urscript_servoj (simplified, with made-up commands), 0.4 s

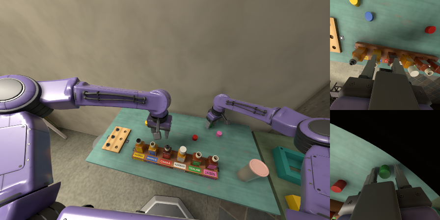R joints 102 36 55 75 -50 -79 21, 594 -258 763, 0 0 -100, 55 -83 0, 50. L joints 121 30 68 114 -41 -89 94, 407 52 905, 0 -1 -100, -14 -99 1, 49. Torso joints 643. Base. Head 5 46. Camera 130 7 1360, 69 6 -72, 9 -100 0
right: servoj([1.7834, 0.6370, 0.9684, 1.3142, -0.8726, -1.3828, 0.3704])
right: rq_move(118)
left: servoj([2.1156, 0.5150, 1.1953, 1.9905, -0.7118, -1.5515, 1.6482])
left: rq_move(122)
set_torso([0.643])
set_base([0.000, 0.000, 0.0000])
set_head([0.0880, 0.8044])

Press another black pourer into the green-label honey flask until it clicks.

left: servoj([2.0623, 0.8509, 1.0914, 2.0263, -0.8464, -1.6068, 1.4085])
set_base([0.000, 0.000, -0.0003])
set_head([0.0897, 0.8036])
